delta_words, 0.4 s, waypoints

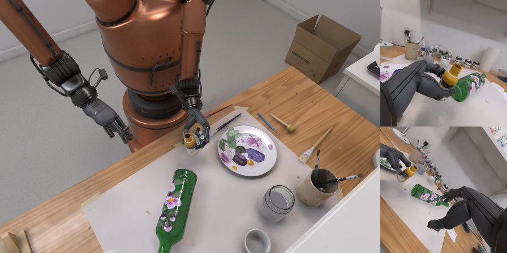R -188 552 368, 25 95 -19, 69 -32 -65, 60, tips 13 3 104, 20 76 106, 5 76 105, -9 34 56. L 5 635 388, -40 38 -83, -87 13 48, 28, tips 13 -19 104, 20 -59 105, 6 -60 105, -8 -36 47. Camera 1490, 0 82 58, 100 0 0

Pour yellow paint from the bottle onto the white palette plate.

R right 46 down 13 away 23 tipnear 4 ccw 14 tipleft 7 close 1t500501500i500499500m500501500r500501500 L right 92 away 25 tipaway 1 tipright 6 close 15t502484496i499508498m500509497r500500500
